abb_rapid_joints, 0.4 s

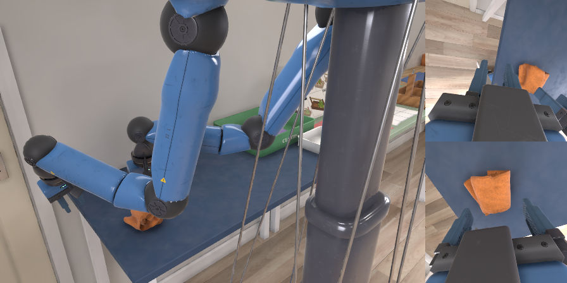R joints -55 26 76 -7 -99 66, 403 198 929, 14 -3 -99, -22 -98 0, 94. L joints 35 8 103 22 -103 -26, 473 395 952, 31 -23 -92, 1 -97 24, 32. Torso joints 766. Base. Camera -395 552 1477, 72 -56 -41, -62 -78 -4
T_ROB_R: MoveAbsJ [-55.2,26.2,75.6,-7.4,-98.6,66.4], vmax, fine, tool0;
T_ROB_R: g_MoveTo 94.0;
T_ROB_L: MoveAbsJ [35.5,8.1,103.3,22.1,-103.1,-25.9], vmax, fine, tool0;
T_ROB_L: g_MoveTo 31.7;
Set_torso [766.5];
Set_base [0.0,0.0,0.0];

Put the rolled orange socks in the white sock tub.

T_ROB_R: MoveAbsJ [-53.5,30.1,57.5,-7.0,-83.6,60.6], vmax, fine, tool0;
T_ROB_L: MoveAbsJ [35.4,8.1,103.3,22.1,-103.1,-25.9], vmax, fine, tool0;
